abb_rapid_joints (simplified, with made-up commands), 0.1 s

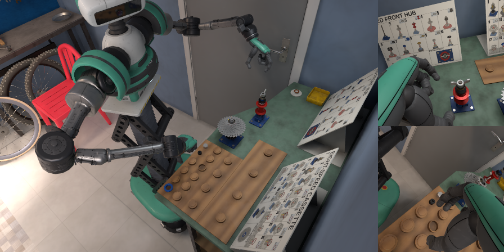R joints 18 90 -41 125 112 -50 -67, 292 -240 154, -1 1 -100, 7 100 1, 54, tips 15 12 124, 23 81 126, 6 81 126, -10 40 66, -22 40 59. L joints 37 52 -26 101 73 -67 23, 525 213 271, -8 -42 -90, -98 19 -1, 40, tips 15 -9 117, 15 -85 118, 6 -43 75, -9 -40 66, -21 -39 60. Torso joints 401. Base. Camera 567 -792 995, -26 62 -74, 95 28 -10
T_ROB_R: MoveAbsJ [17.8,89.6,-41.3,125.0,112.4,-50.2,-67.3], v10, fine, tool0;
T_ROB_R: g_MoveTo 54.2;
T_ROB_R: Set_thumb [14.9,12.1,124.3];
T_ROB_R: Set_index [23.4,81.3,125.8];
T_ROB_R: Set_middle [5.9,81.3,125.6];
T_ROB_R: Set_ring [-9.5,39.9,66.2];
T_ROB_R: Set_little [-21.7,39.6,59.3];
T_ROB_L: MoveAbsJ [37.4,52.0,-26.3,100.6,73.2,-67.3,23.1], v10, fine, tool0;
T_ROB_L: g_MoveTo 40.5;
T_ROB_L: Set_thumb [15.3,-8.5,117.0];
T_ROB_L: Set_index [14.7,-84.6,118.5];
T_ROB_L: Set_middle [6.4,-43.4,74.7];
T_ROB_L: Set_ring [-9.5,-40.4,65.5];
T_ROB_L: Set_little [-20.9,-38.9,59.7];
Set_torso [401.4];
Set_base [0.0,0.0,0.0];

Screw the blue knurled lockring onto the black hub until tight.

T_ROB_R: MoveAbsJ [17.8,90.1,-41.1,122.1,117.5,-57.3,-80.0], v150, fine, tool0;
T_ROB_R: Set_thumb [15.0,12.2,124.3];
T_ROB_R: Set_index [23.4,81.2,125.9];
T_ROB_R: Set_middle [5.9,81.3,125.5];
T_ROB_R: Set_ring [-9.5,39.8,66.2];
T_ROB_R: Set_little [-21.6,39.5,59.3];
T_ROB_L: g_MoveTo 40.2;
T_ROB_L: Set_thumb [15.8,-9.0,117.0];
T_ROB_L: Set_index [15.1,-84.1,118.0];
T_ROB_L: Set_middle [6.4,-43.4,74.6];
T_ROB_L: Set_ring [-9.5,-40.4,64.6];
T_ROB_L: Set_little [-20.7,-38.8,59.7];
